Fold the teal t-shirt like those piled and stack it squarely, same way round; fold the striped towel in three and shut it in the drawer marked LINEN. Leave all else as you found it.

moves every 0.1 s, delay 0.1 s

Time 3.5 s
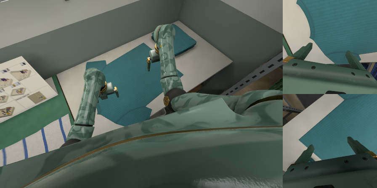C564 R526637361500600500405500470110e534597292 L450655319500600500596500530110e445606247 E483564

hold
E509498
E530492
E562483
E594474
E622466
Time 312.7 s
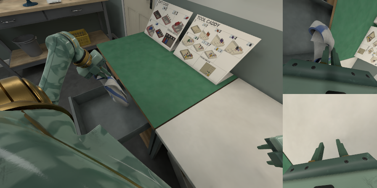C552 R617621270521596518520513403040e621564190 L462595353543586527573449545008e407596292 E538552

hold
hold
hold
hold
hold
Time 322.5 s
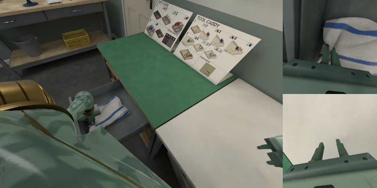C552 R617622270521596518520513403040e621564190 L426664323487599491580516558008e413603258 E538552

L500502500500500500538
L500502500
hold
hold
hold
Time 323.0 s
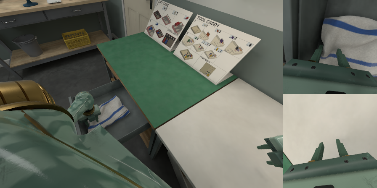C552 R617622270521596518520513403040e621564190 L426665323487599491580516558045e413604258 E538552

L500499500
L500498500
L500497500
L500496500
L500495500500501499500
L500494500
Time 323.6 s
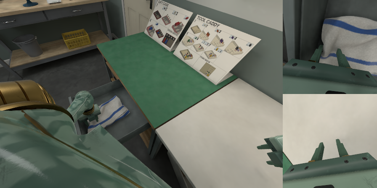C552 R617622270521596518520513403040e621564190 L426663323488599491580515557046e413603258 E538552

L499493500
L499491499501500499500
L499489499
L499488500
L499487500500501499500
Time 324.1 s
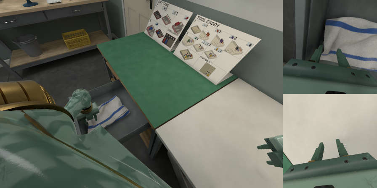C552 R617622270521596518520513403040e621564190 L426658323489599492581514557046e411602258 E538552

L499486500501501499500
L499484499502501497500
L499483499503501495500
L498482500504501494500
L497481500504501495500e495495492
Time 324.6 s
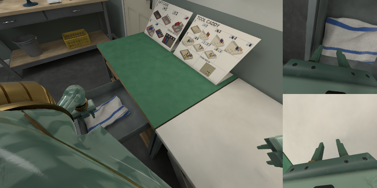C552 R617622270521596518520513403040e621564190 L425649323496600497583505556046e408599255 E538552

L497479499503502495500e494495493
L497479498503502494500
L496479499503501494500
L496479499503500495500
L496480499503501496500
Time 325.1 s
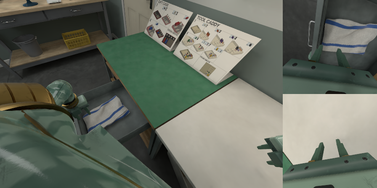C552 R617621270521596518520513403040e621564190 L424638322505600503584494554046e404596251 E538552

L497481499502501496500e494493495
L497483499502501496500e495494496
L497486499502501497500
L498492499
hold
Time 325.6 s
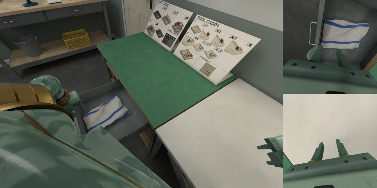C552 R617622270521596518520513403040e621564190 L422629322512599507584486552046e400591249 E538552

hold
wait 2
L496500498501500498500
L492500495503500496500
L489500493504500494500
L488501492504499493497
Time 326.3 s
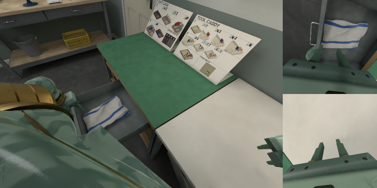C552 R617622270521596518520513403040e621564190 L419629320517598511583480551046e403592244 E538552

L487503492505499493500
L486503492505500493500e517507485
L486504491505500492500e516506487
L485505491505500491500e515505488
L485506491506500491500e513503491
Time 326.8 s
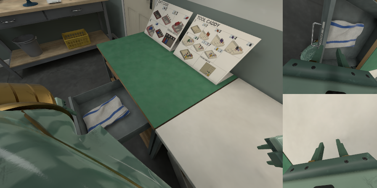C552 R617621270521596518520513403040e621564190 L411631315532593520579462549043e412595235 E538552

L485507491506500491496e511503492
L485510491506500491500
L484513490506499491500
L483519490506499491500
L483524489505500491497
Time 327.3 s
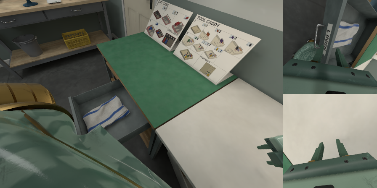C552 R617621270521596518520513403040e621564190 L402638310548582531570443543039e417597233 E538552

L484527490505500491500e505508511
L486528492505500491500e504509514
L491526494505500492500e501508515
L494524496505500493500
L498520499504500494500
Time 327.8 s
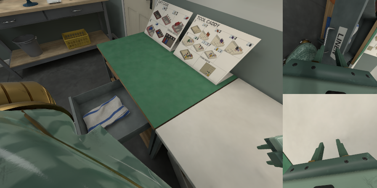C552 R617622270521596518520513403040e621564190 L396653306562569538558427536036e418601240 E538552

L501518501503500496497
L503515502502500497500
L504513502501500497500
L504511502501500498500
L505509503501499498500
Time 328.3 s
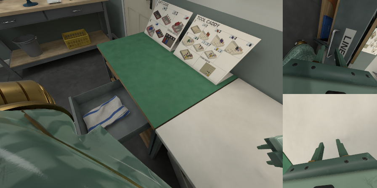C552 R617622270521596518520513403040e621564190 L398661308567562541553422533033e418603246 E538552

L506508504
L508508505500500500500
L509508505
L509508505e509506506
L509507505
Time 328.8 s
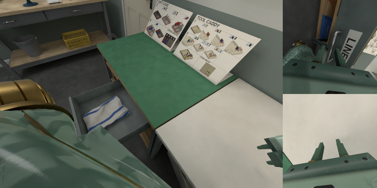C552 R617622270521596518520513403040e621564190 L401665310567561542552421533033e420605248 E538552

L508507505
L506506504
L504504502
L502502501
hold
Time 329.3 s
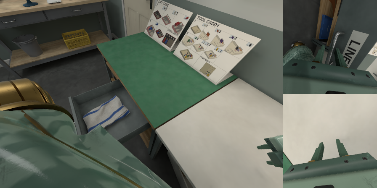C552 R617622270521596518520513403040e621564190 L405668312567561542552421533033e423607251 E538552

hold
hold
L500500500500500500467
hold
hold
hold
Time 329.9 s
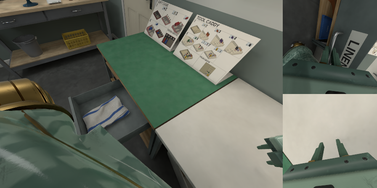C552 R617622270521596518520513403040e621564190 L405668313567561542552421532010e423607251 E538552

Le496497496
L499501499e486491488
Le478486484
Le475482484
Le474480487
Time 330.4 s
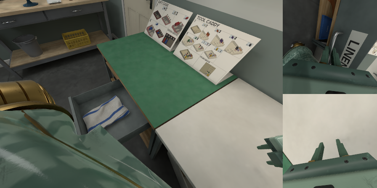C552 R617622270521596518520513403040e621564190 L405668313567561542552421532010e418604247 E538552

L498501499499500500500e473479491
Le473478494
L498501499499500500500e473478498
L500501500e480483500
L504501502e491493501
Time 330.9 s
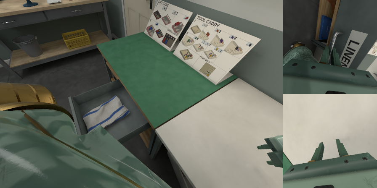C552 R617622270521596518520513403040e621564190 L405668313567561542552421532010e405593242 E538552

L508501505
L512501508
L515501509
L516501510
L516501510
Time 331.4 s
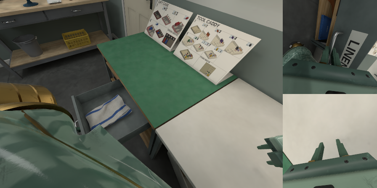C552 R617621270521596518520513403040e621564190 L411668316566562542553421532010e404592241 E538552

L516501511
L518501511
L519501512
L520501513
L520501513
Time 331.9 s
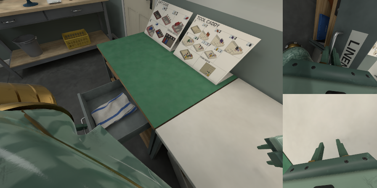C552 R617621270521596518520513403040e621564190 L419668321567562542553421532010e405593242 E538552

L520501513
L520501513
L521501514
L522501515
L522501515
